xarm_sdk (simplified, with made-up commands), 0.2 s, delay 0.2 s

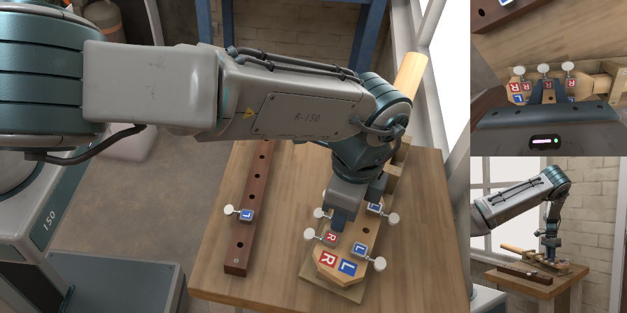R 651 -16 65, 1 0 -100, 36 93 0, 22. Camera 541 -380 588, -11 67 -73, 99 13 -3
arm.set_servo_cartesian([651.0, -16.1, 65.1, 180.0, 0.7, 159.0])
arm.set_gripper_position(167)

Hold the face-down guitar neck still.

arm.set_servo_cartesian([651.0, -16.1, 67.0, 180.0, 0.7, 159.0])
arm.set_gripper_position(260)
